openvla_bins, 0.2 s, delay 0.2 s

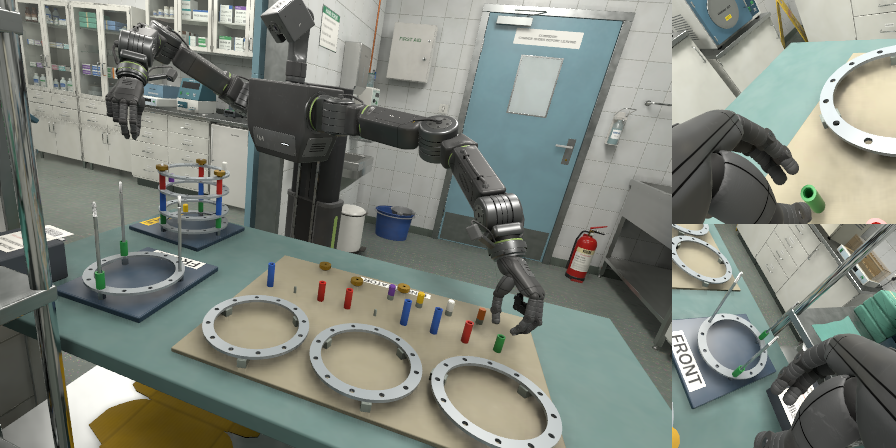R -450 -204 839, -13 94 33, 19 35 -92, 30, tips 12 18 105, 20 61 105, 5 61 105, -8 34 56, -17 33 50. L 298 174 658, -33 93 15, -64 -34 69, 22, tips 12 -22 104, 20 -57 105, 6 -57 105, -8 -34 55, -18 -33 50. Base. Camera 400, 13 -94 -33

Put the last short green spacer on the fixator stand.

128 128 128 128 128 128 93 128 128 128 128 128 128 128 128 128 128 128 128 128 128 128 128 127 128 128 128 128 69 128 128 128 128 128 128 128 128 128 128 128 128 128 128 128 128 128 128
